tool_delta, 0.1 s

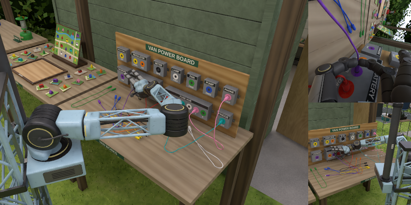R -123 874 1521, -49 41 77, -32 -91 28, 0, tips 0 -16 158, 30 113 166, 0 6 161, -30 113 167. Base. Camera 985, 0 54 84, 100 -1 0

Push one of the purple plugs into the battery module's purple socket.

R491500500500499500500t500512493i500497502m500483489r500504497 B500500500
